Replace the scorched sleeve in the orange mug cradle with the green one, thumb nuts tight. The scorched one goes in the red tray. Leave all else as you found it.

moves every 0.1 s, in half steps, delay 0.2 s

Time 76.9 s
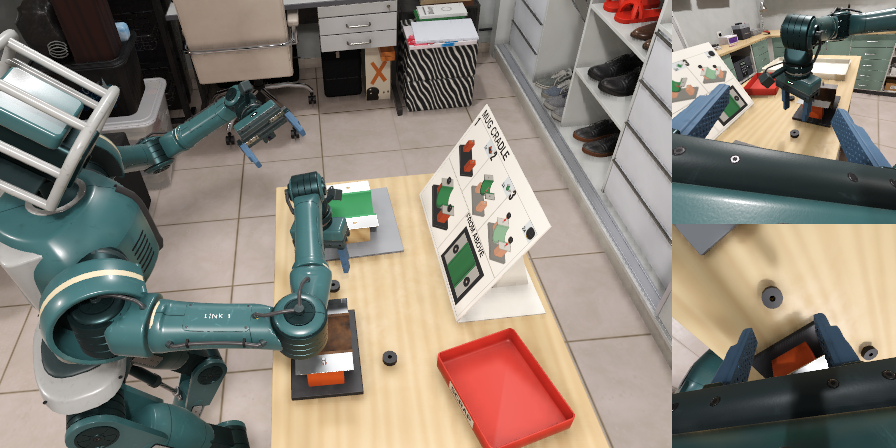C543 R475725459516598493593483468062e468679388 L452682511550508414417533454110e359715559

R470484433515600476500e493456453
R471486433515596476500e492462455
R477484445515580479500e490460468
R481488459513562484500e491468473
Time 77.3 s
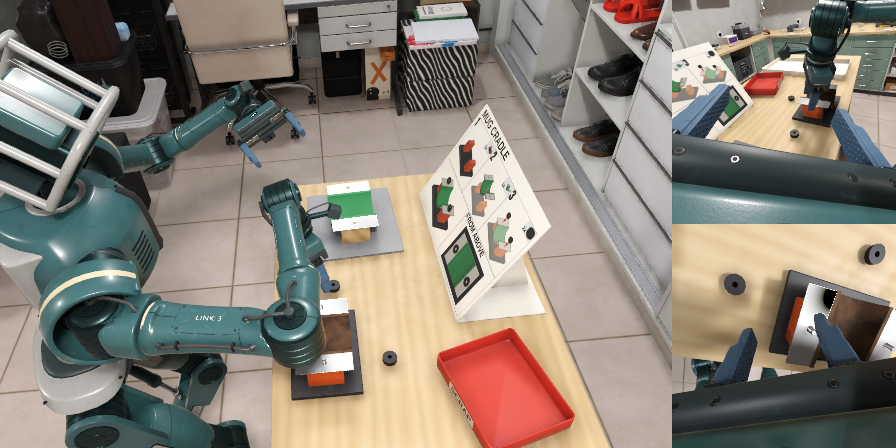C543 R470720445526596487544476414062e467670379 L452682511550508414417533455110e359715559

R488494476507536490500e495484488
Re499498497
hold
R500502500499500502500
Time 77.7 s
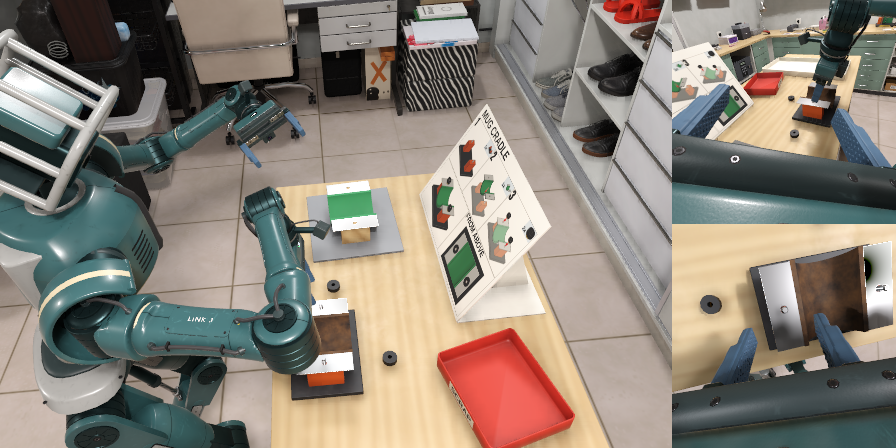C543 R466718438531594484507481402062e465664373 L452682511550508414417533454110e359715559

R502504501
R506518497
R514536491
R518548487500502500500
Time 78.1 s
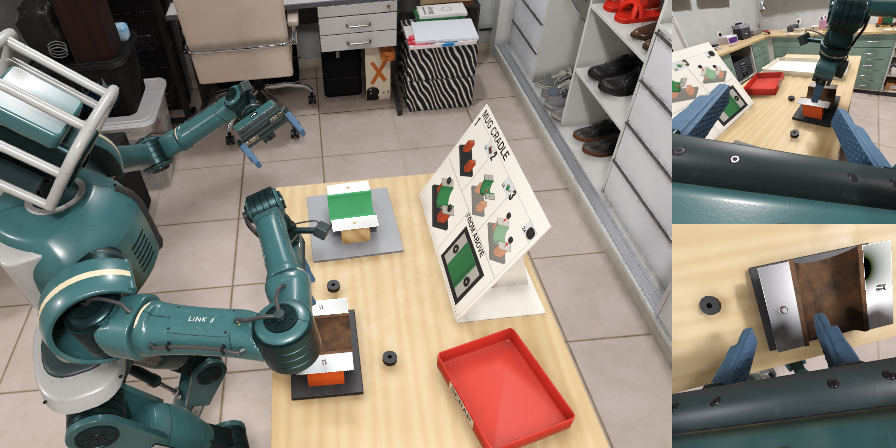C543 R467719438530594484507481402062e466664373 L452682511550508414417533454110e359715559

R517548489
R513536493
R509524496
R506518497
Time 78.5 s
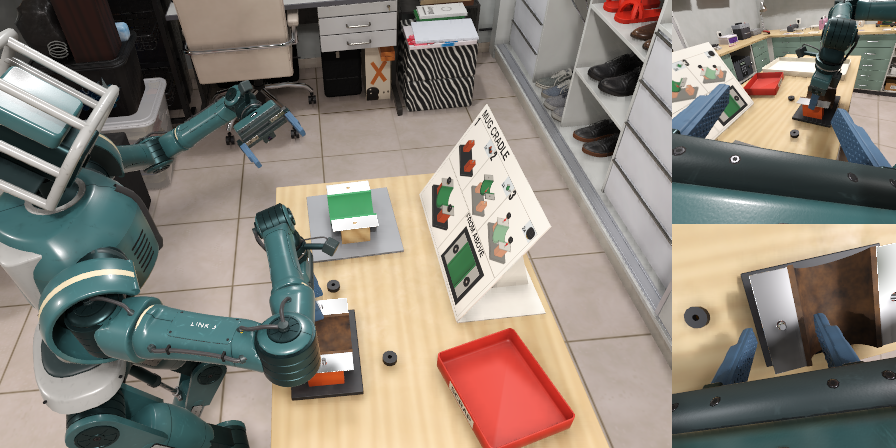C543 R470728436530594483506481402062e465668371 L452682511550508414417533454110e359715559

R505516496
R503510499
hold
hold
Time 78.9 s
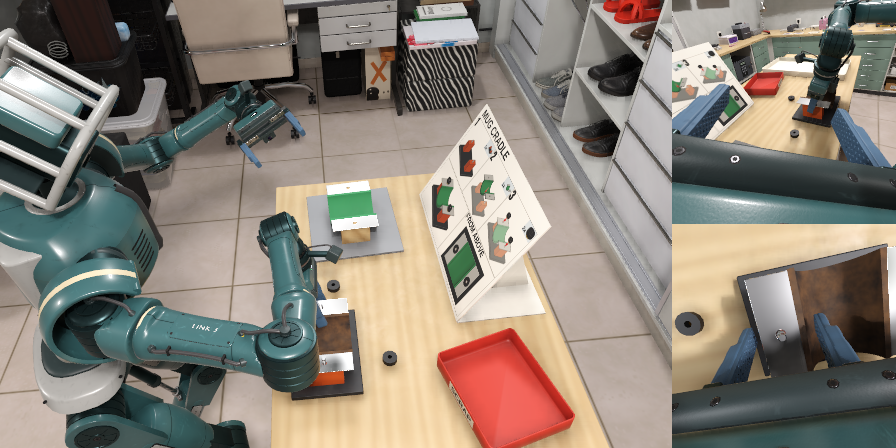C543 R471732435530594484506481402062e465671370 L452682511550508414417533454110e359715559

hold
R500500500500500500460
R500500500500500500460
R500500500500500500460
R500500500500500500460
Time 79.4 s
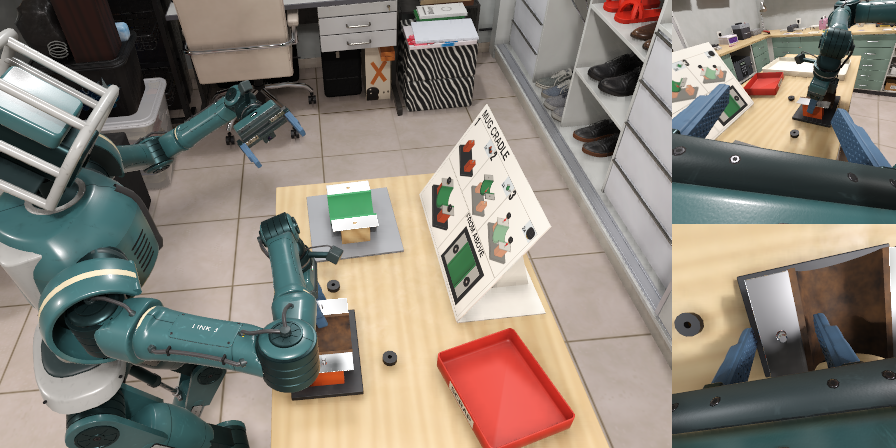C543 R471732435530594484506481402057e465671370 L452682511550508414417533454110e359715559

R500500500500500500460
R500500500500500500490
R500494500500500500490
R500484500500500500490
R500468500
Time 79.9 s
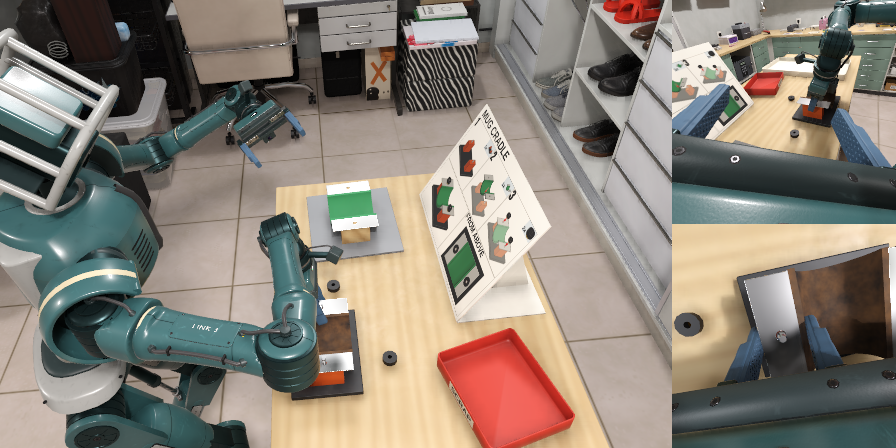C543 R471732435530594484506481402044e465671370 L452682511550508414417533454110e359715559

R500454500
R505434498
R513416496
R538424488502496501500
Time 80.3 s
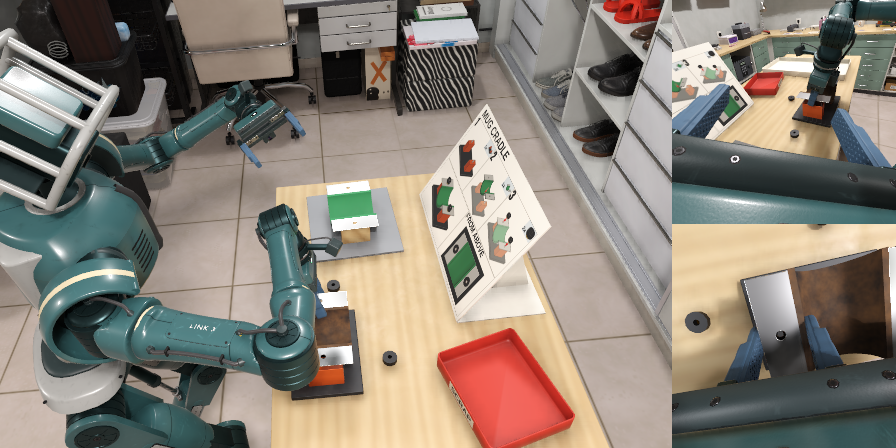C543 R471725435530594484506481402044e465668369 L452682511550508414417533454110e359715559

R568456477504492502500
R589486467505492503500e484496458
R596502466506492501500
R598504467505490498500
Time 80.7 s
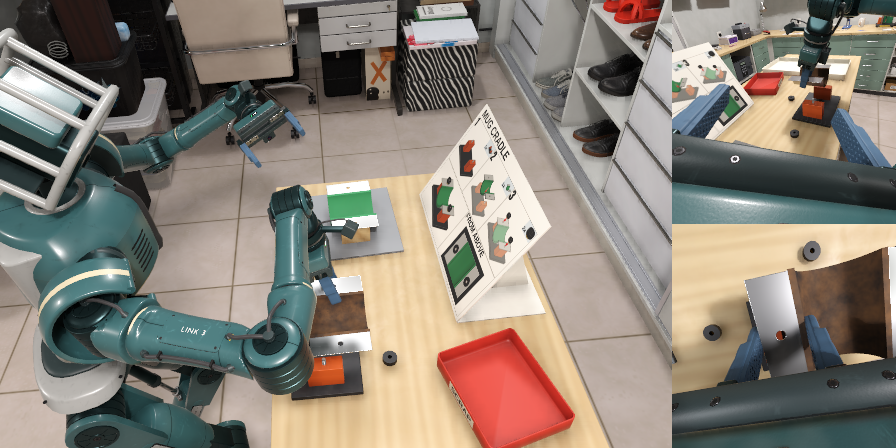C543 R482713432529595487510483402044e463663365 L452682511550508414417533454110e359715559

R598506467504490500500
R598508467506490501500
R596510466507492499500
R596508466505492498500
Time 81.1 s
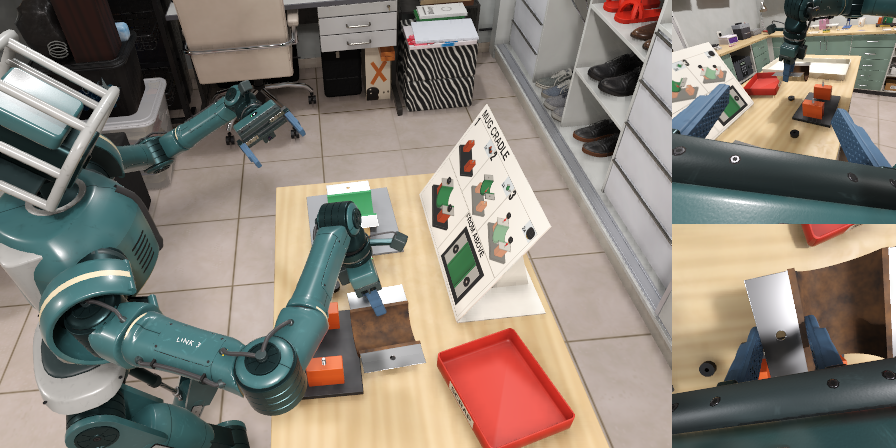C543 R502714425528596494517488402044e461665358 L452682511550508414417533454110e359715559

R598508467505490498500
R597508469505490498500
R597508469505492498500
R597508469506492501500
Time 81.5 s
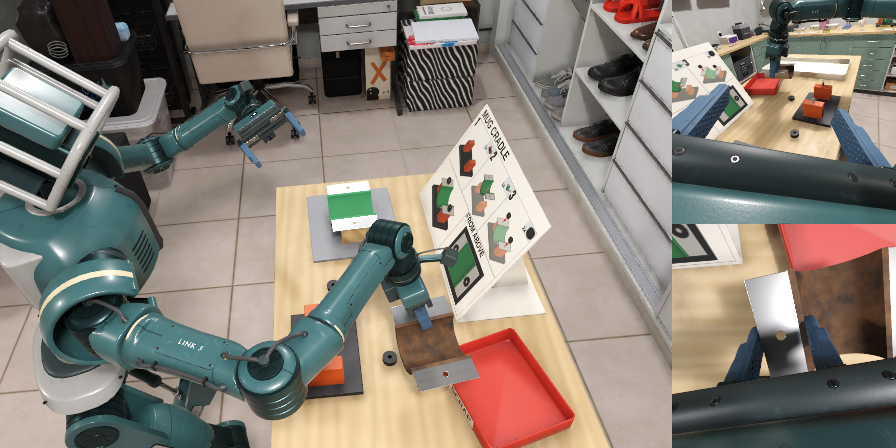C543 R523716418528596501524494403044e461668358 L452682511550508414417533454110e359715559

R596508471507490499500
R586506473505492498500
R570504478504494497500
R548502486501496498500
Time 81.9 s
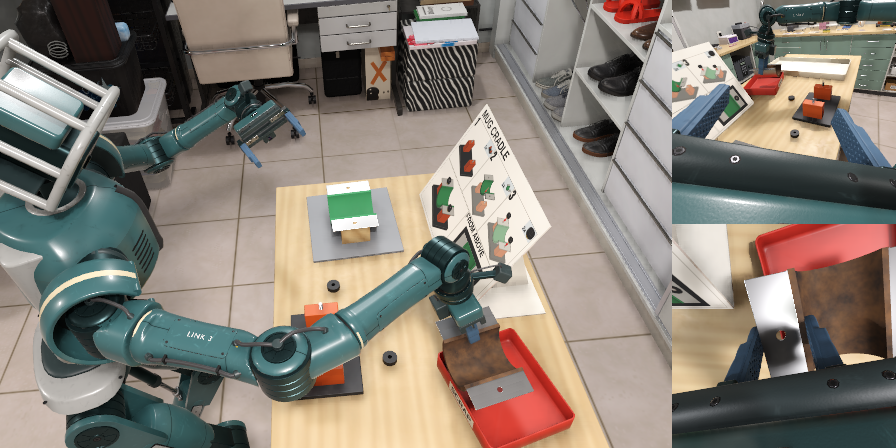C543 R543718412527596508531499405044e464670366 L452682511550508414417533454110e359715559

hold
hold
hold
R500498500
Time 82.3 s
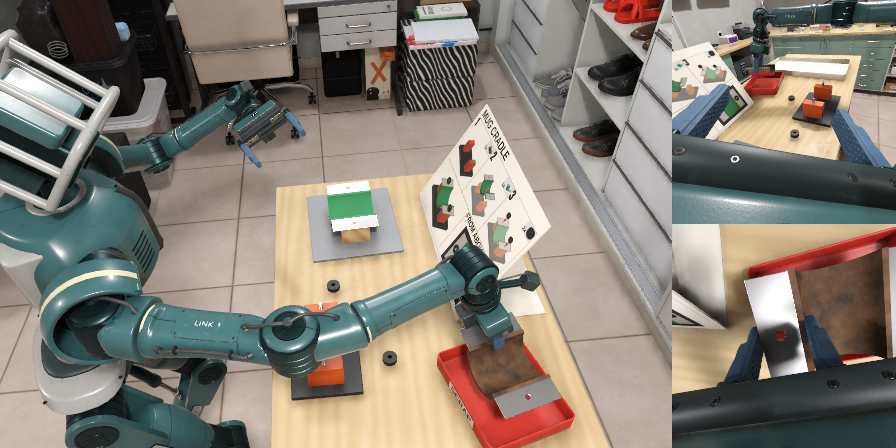C543 R551719409527596510533501406044e467671375 L452682511550508414417533454110e359715559

R499508502
R497528505
R497546505
R498556504
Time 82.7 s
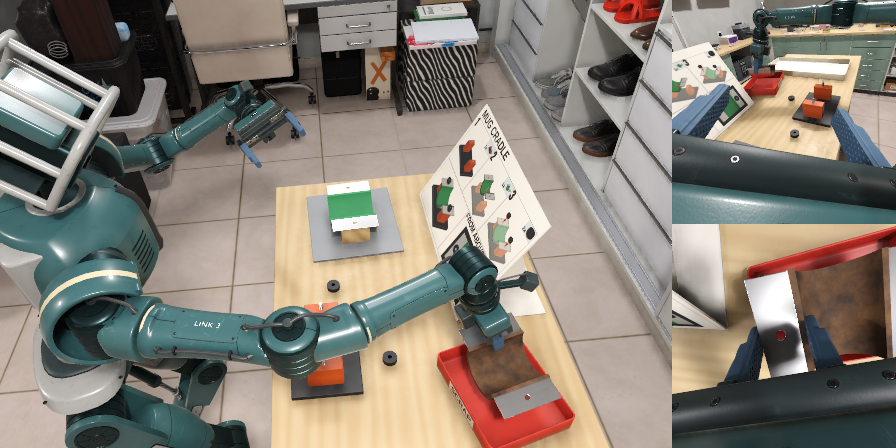C543 R551720409527596510533501406044e467671375 L452682511550508414417533454110e359715559

R499552502
R499538502
R500524500
R500518500
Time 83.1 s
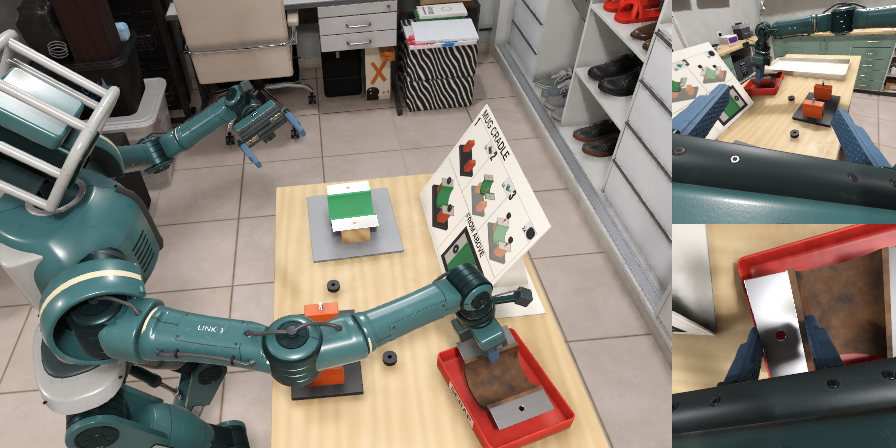C543 R551731410527596510533501406044e466676375 L452682511550508414417533454110e359715559

R500512500
hold
R500506500
hold
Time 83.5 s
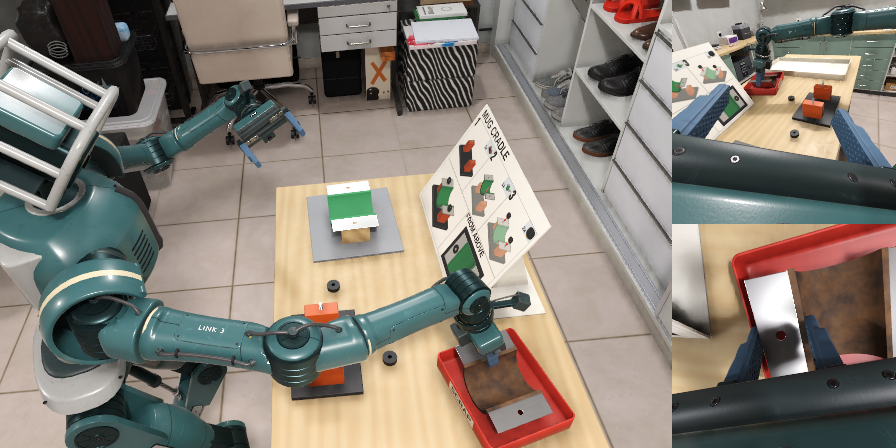C543 R551734410527596509533500406044e466678376 L452682511550508414417533454110e359715559

hold
R500508500502498501518
hold
hold
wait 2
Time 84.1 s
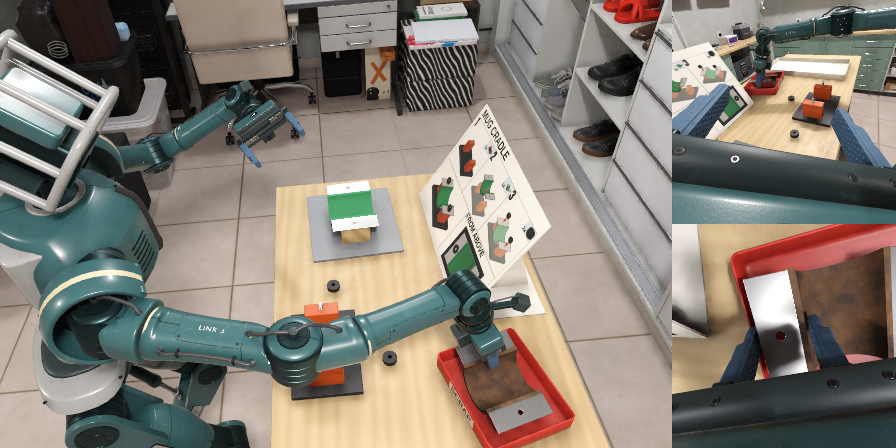C543 R551735410527596510533500406055e466678376 L452682511550508414417533454110e359715559

hold
R496486498
R488460496
R474442511501502498500
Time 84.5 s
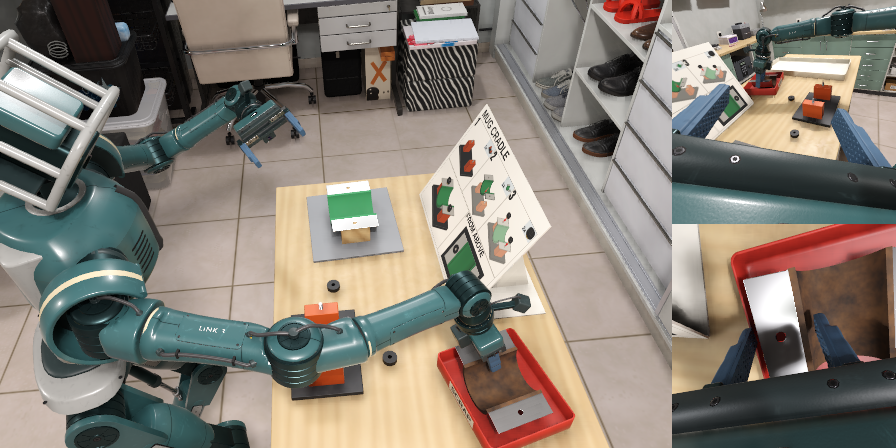C543 R551735410527596510534501406062e466678376 L452682511550508414417533454110e359715559

R455442540503504499500e492468462
R442456565504504502500e492474476
R438476581505506503500e497484492
R438494590505506503500e500492504
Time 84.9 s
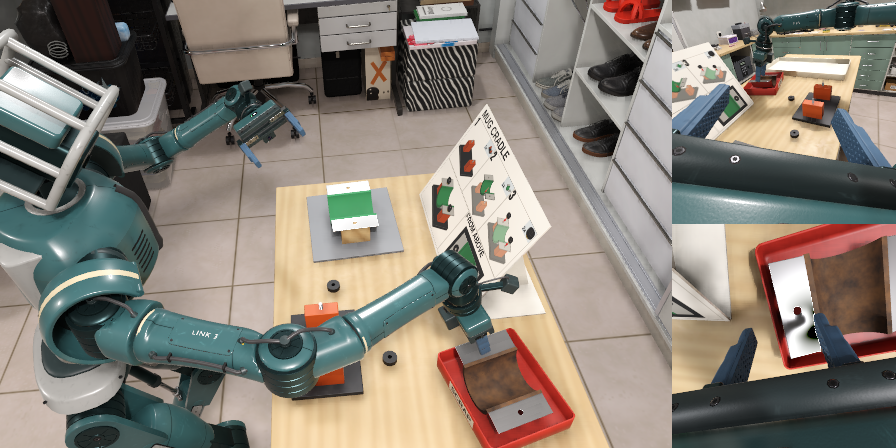C543 R544724415528595511532501405062e465673369 L452682511550508414417533455110e359715559

R439496592506506501500
R437496591506506501500
R437496591506506501500
R439496592505506503500
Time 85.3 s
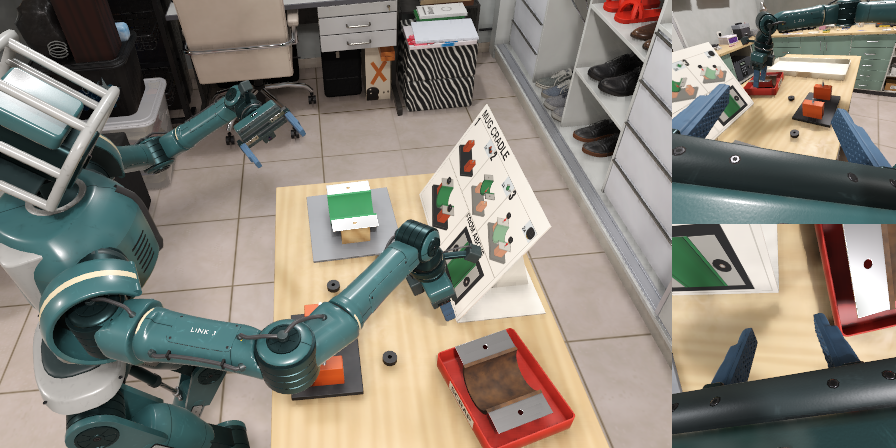C543 R530722433528595513527505404062e465671369 L452682511550508414417533454110e359715559

R439496592505506503500
R439496592506506501500
R437496591506506501500
R437496591507506504500
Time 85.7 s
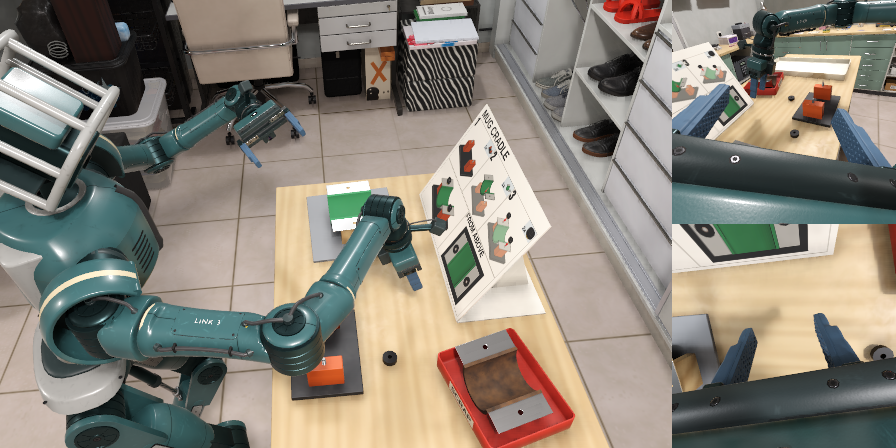C543 R517721453527595516523509403062e467670376 L452682511550508414417533454110e359715559

R439496592505506503500
R437496591506506501500
R437496591506506501500
R438496590505506503500
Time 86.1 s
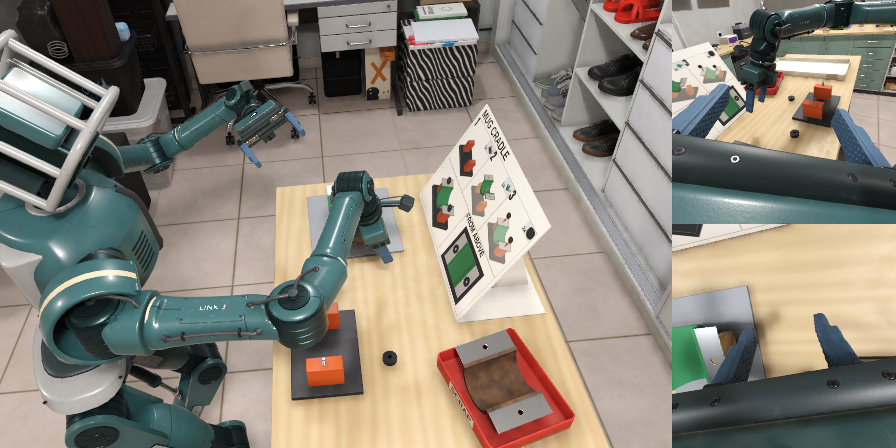C543 R504720472527595518518514403062e468670387 L452682511550508414417533455110e359715559

R440498590505506503500
R444498582506506501500e489492564
R454496566
R468496544504502502500
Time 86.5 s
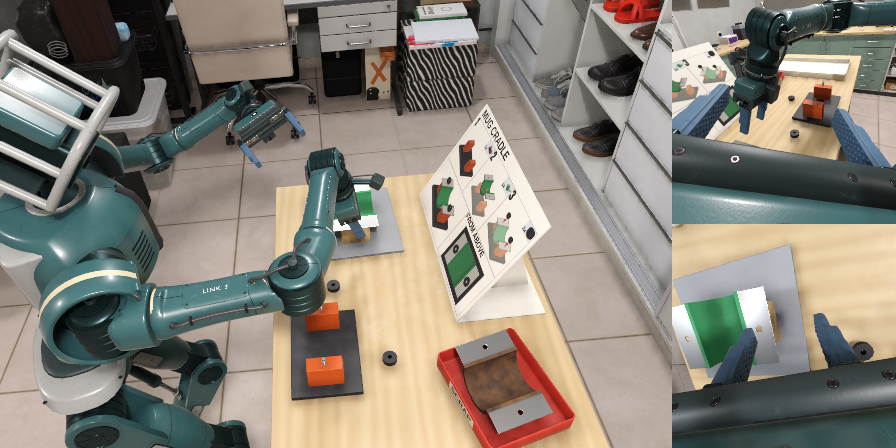C543 R490720491527594521513518403062e467670402 L452682511550508414417533454110e359715559

R485498519502502501500
hold
hold
hold
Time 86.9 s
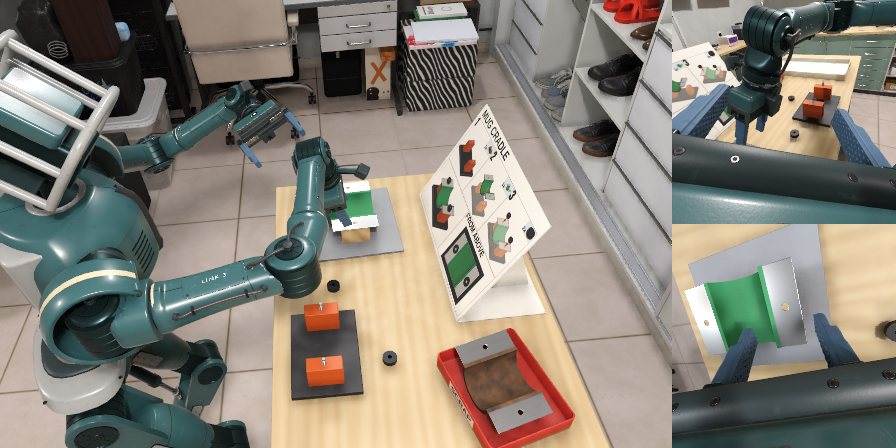C543 R485719498527594522511520403062e465669411 L452682511550508414417533454110e359715559

R508520506
R515540510
R519554512
R519552512498500499500
R513540509
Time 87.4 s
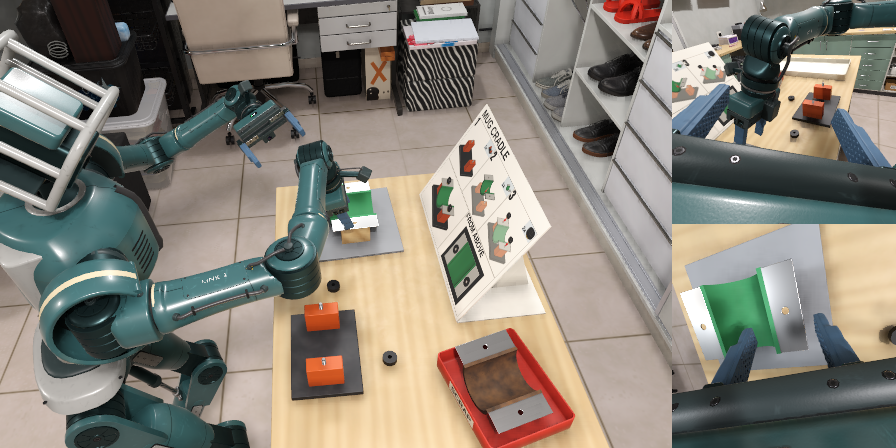C543 R486723499527594522511520403062e465671412 L452682511550508414417533454110e359715559

R508526506
R504518505
R504516505
R504512502
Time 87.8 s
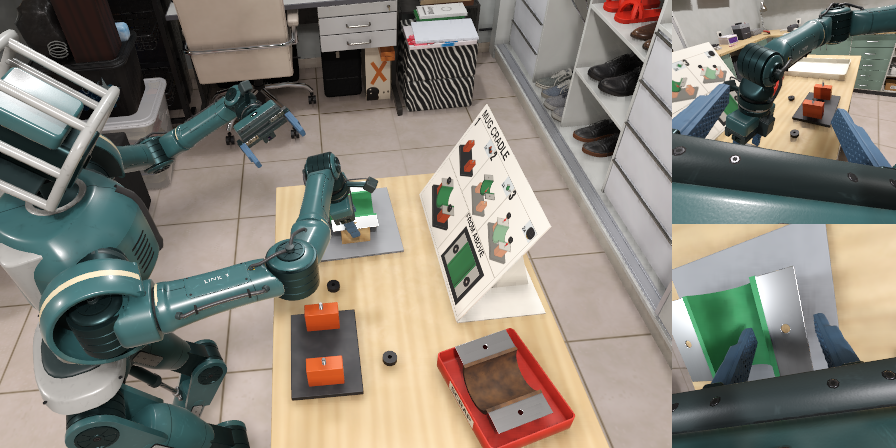C543 R489732501527594521511519402062e464675415 L452682511550508414417533454110e359715559

hold
hold
R500498500
hold
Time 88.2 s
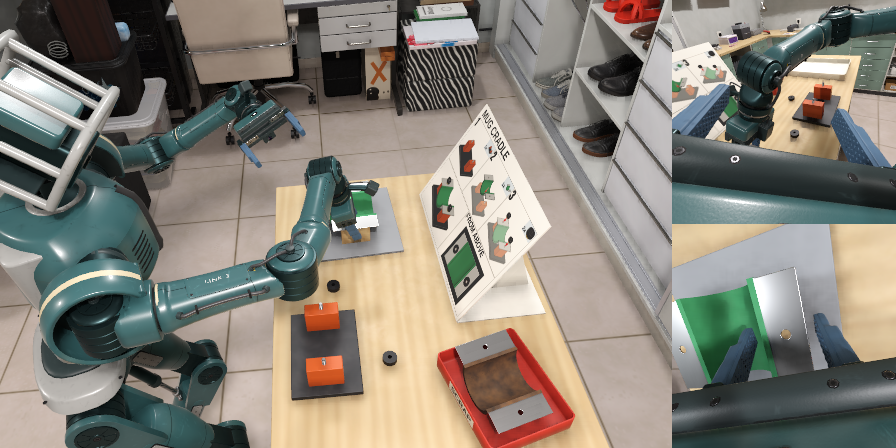C543 R490734502527594521512519403062e464676416 L452682511550508414417533454110e359715559

hold
R500500500500500500460
R500500500500500500460
R500500500500500500460
R500500500500500500460
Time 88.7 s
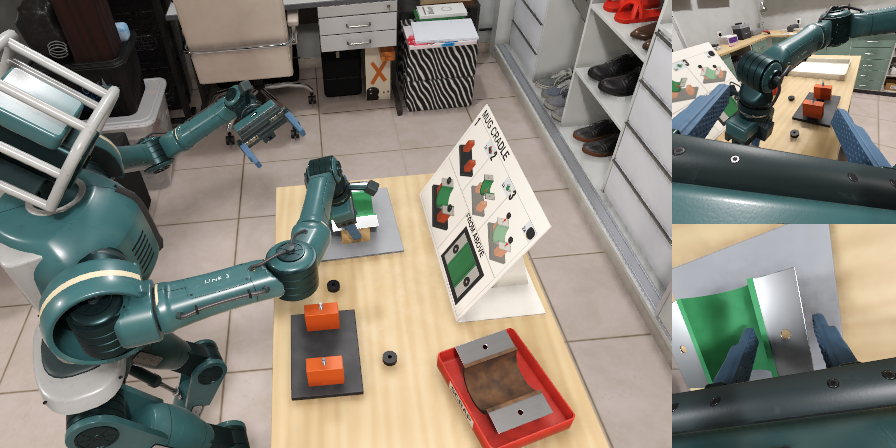C543 R490734502527594521512519402055e464676416 L452682511550508414417533454110e359715559

R500500500500500500490
R500500500500500500490
R500490500500500500490
R500472500
R499444497
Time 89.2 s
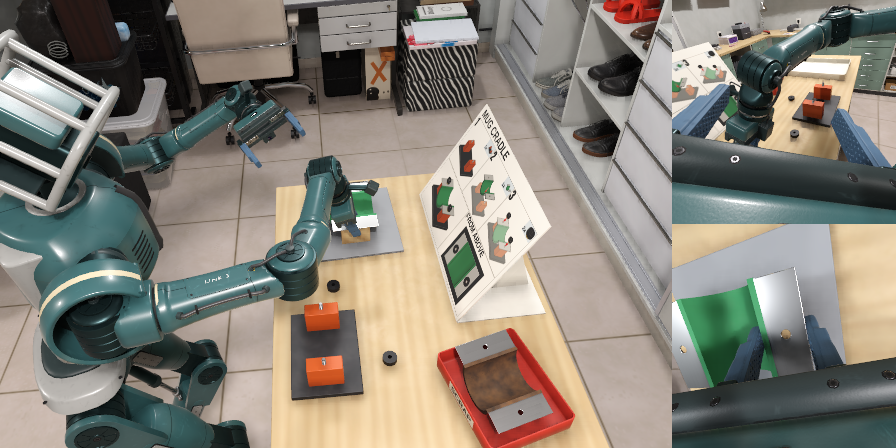C543 R490734502527594521512519403044e464676416 L452682511550508414417533454110e359715559

R498416495
R494412472502502501500
R489434438
R484462409
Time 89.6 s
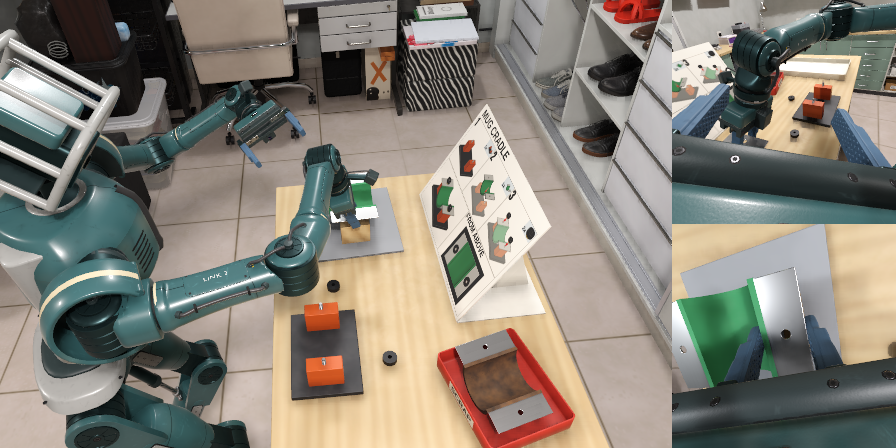C543 R490724501527594521512518402044e464671415 L452682511550508414417533454110e359715559

R482484396
R481494393500502500500
R481498393
R479500392
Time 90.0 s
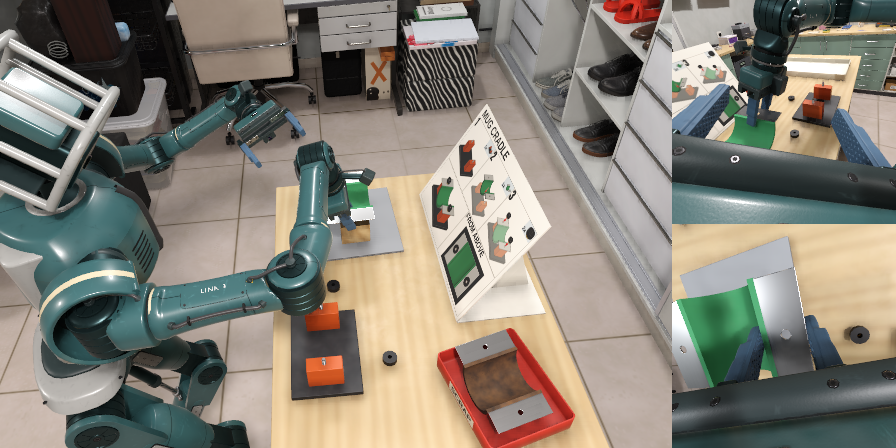C543 R487714484527594521511519402044e467667398 L452682511550508414417533455110e359715559

R480500391501502503500
R480500391e476500393
R480500391500502500500e468498389
R480500391500502500500
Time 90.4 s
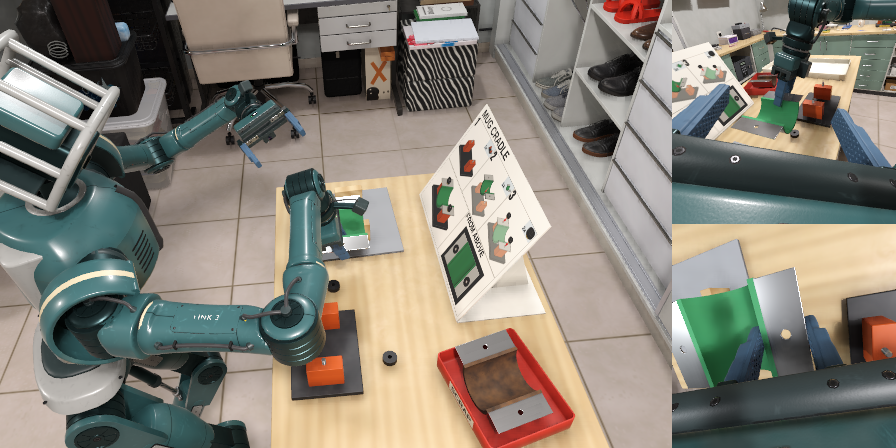C543 R483714462527594521510519402044e466667375 L452682511550508414417533454110e359715559

R480502391
R480502391499502502500
R480500391500502500500
R479500392500502500500
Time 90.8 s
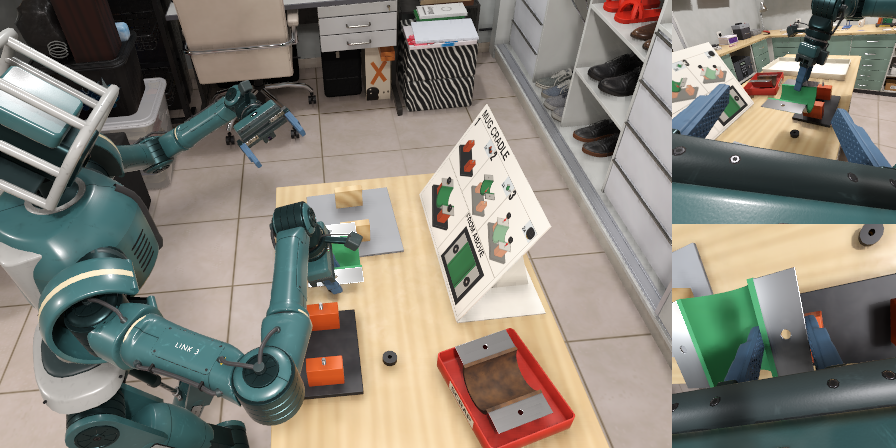C543 R479714439527594520509519402044e458668353 L452682511550508414417533455110e359715559

R478500390
R480500400500502500500
R485500420
R491500448
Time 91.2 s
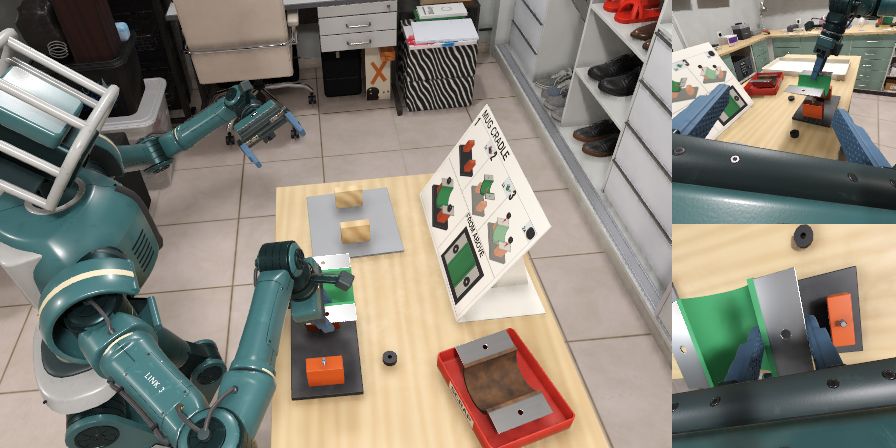C543 R475714416528594519508518402044e442670333 L452682511550508414417533455110e359715559

R497500476
hold
R500498500502502501500
hold
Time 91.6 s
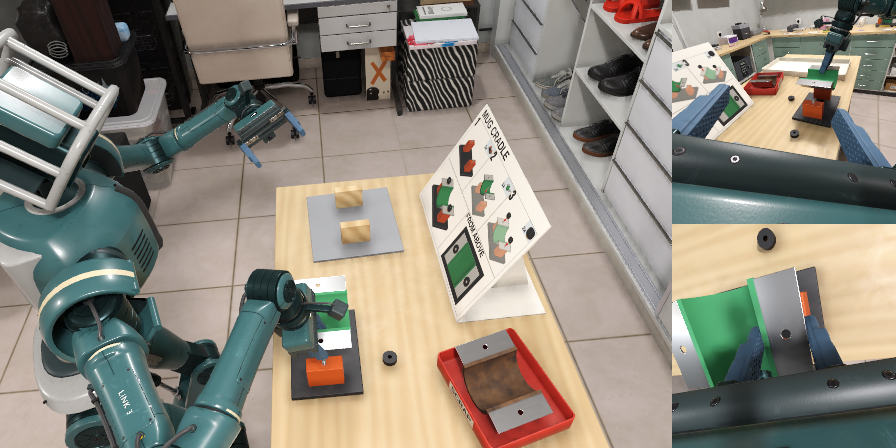C543 R473714404528594519507518402044e431671324 L452682511550508414417533455110e359715559

hold
R499518502
R501540503
R500552500
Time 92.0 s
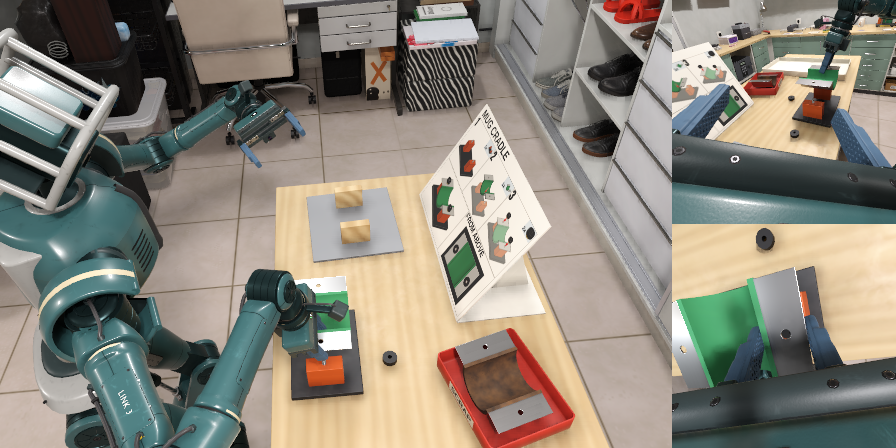C543 R473714404528594519506518402044e431671324 L452682511550508414417533454110e359715559

R500550500
R498540499
R499524502
R500510500
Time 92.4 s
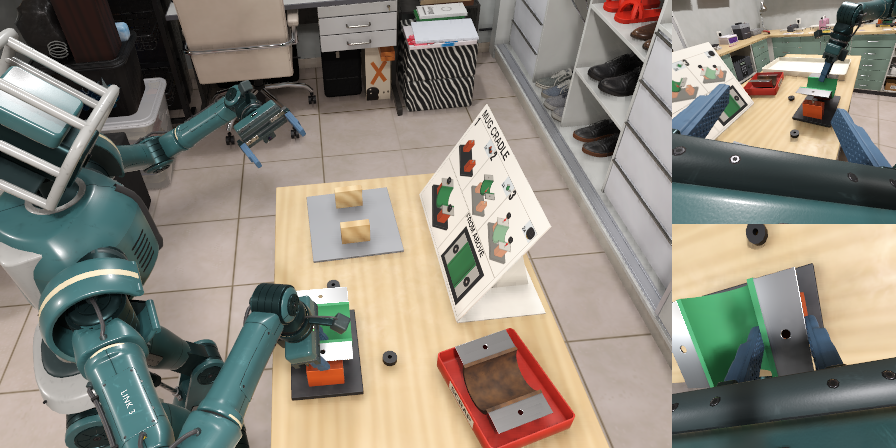C543 R473724405527594519506518402044e430672324 L452682511550508414417533454110e359714559

hold
hold
hold
R499498502501498498500
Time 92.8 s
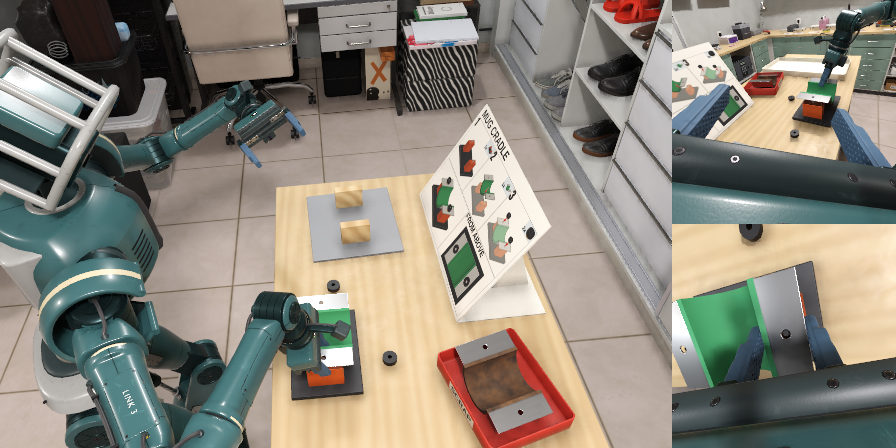C543 R473727404527594519506518402044e430673324 L452682511550508414417533454110e359714559

R499500502
R499504502
R499506502
R499508502
R500508500
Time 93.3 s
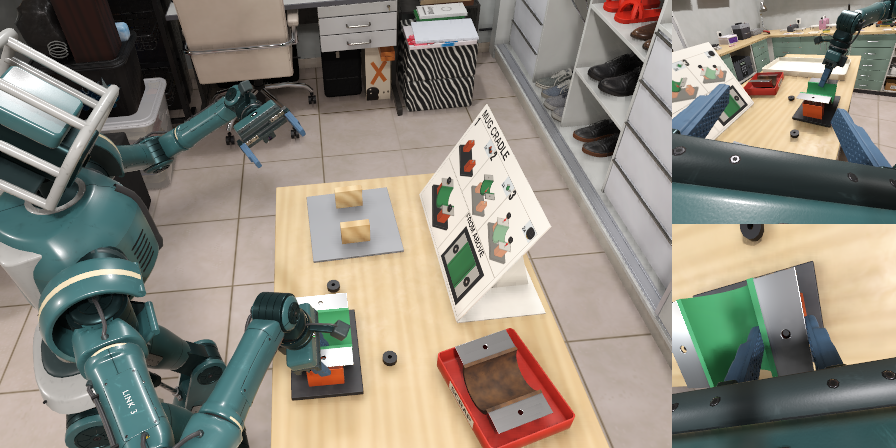C543 R473728405528594520507518402044e430673324 L452682511550508414417533454110e359714559

R500510500
R500512500
R500512500
R500510500
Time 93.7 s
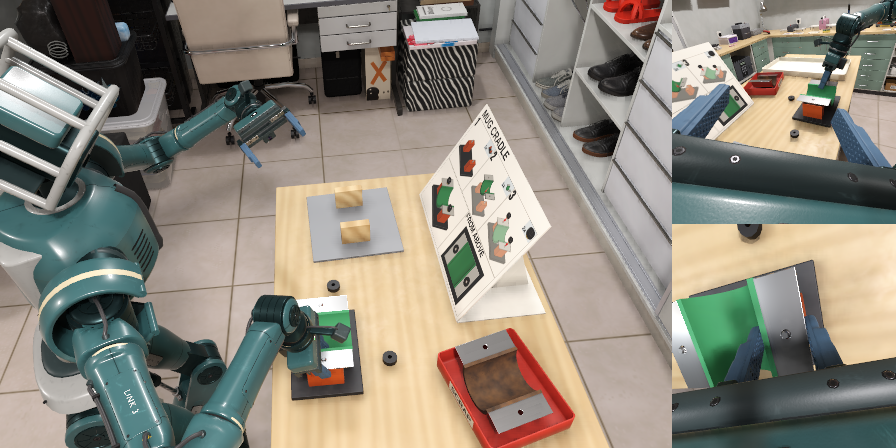C543 R473730405528594520507518402044e430673324 L452682511550508414417533454110e359715559

hold
hold
R500500500
hold
